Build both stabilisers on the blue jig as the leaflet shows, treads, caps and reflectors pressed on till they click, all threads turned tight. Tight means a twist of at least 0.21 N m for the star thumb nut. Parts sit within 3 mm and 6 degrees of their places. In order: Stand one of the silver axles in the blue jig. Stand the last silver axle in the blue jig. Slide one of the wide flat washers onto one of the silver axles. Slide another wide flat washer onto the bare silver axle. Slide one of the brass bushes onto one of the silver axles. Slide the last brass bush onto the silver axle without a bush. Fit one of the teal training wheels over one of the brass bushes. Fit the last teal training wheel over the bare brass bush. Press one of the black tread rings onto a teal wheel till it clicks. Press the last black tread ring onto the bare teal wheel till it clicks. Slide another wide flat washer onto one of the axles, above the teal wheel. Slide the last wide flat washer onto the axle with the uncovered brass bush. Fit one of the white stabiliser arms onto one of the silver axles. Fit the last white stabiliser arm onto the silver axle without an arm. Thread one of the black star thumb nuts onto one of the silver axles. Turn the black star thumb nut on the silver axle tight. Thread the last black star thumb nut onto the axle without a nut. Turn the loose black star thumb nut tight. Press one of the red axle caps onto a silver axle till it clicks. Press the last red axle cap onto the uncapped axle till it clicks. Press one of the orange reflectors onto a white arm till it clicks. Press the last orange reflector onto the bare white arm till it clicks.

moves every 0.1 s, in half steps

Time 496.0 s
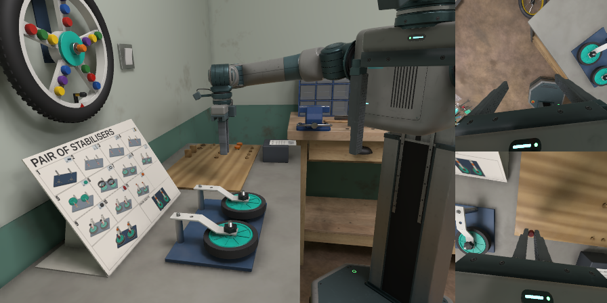C517 R496584503500600500524500597016e511522590 L561541351500600500429500570128e640489323

R509494338
R506494338
R506494338
R507494337
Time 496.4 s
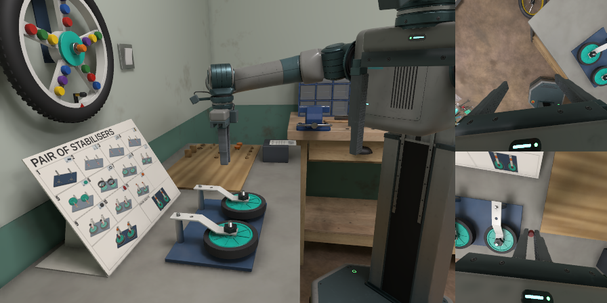C517 R496583475501600500524499597016e498527563 L561541351500600500429500570128e640489323

R509494338
R508494340
R508494340e486496336
R508494340
